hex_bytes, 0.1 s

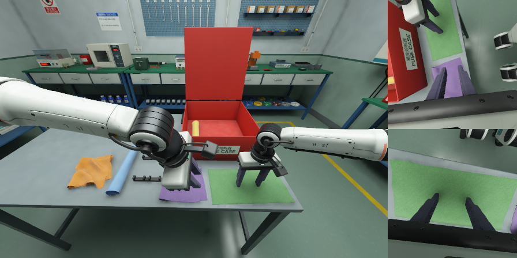R 228 504 306, 0 100 0, -100 0 -3, 72. L 9 367 238, 30 92 24, -7 27 -96, 30. Base. Head 0 36. Camera 1318, 0 59 81, 100 0 0

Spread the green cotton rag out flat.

800800800800800800840800800800800800800C41800800800800800
